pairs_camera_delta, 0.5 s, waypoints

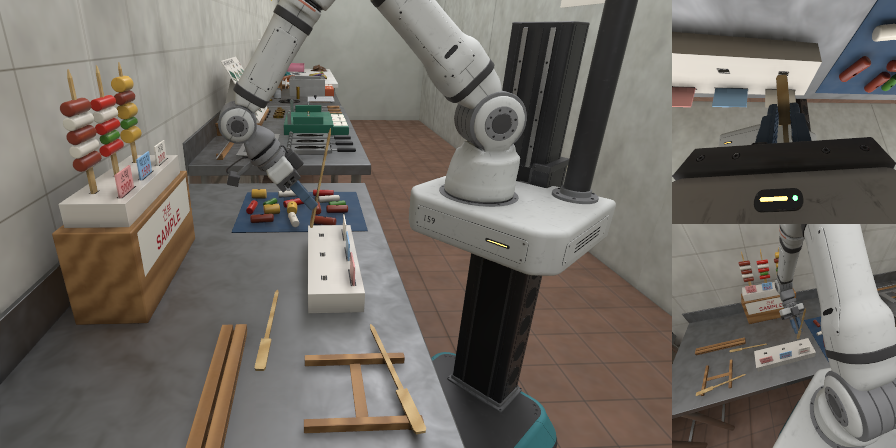R -57 -49 950, 60 66 45, -25 -38 89, 15. Base. Camera 451, 1 -92 -39

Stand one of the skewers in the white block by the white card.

position x=+21 y=-1 z=+9 rotation rx=+1.7 ry=+14.0 rz=-5.8 grip=-15 | base forward=+0 left=+0 turn_left=+0.0
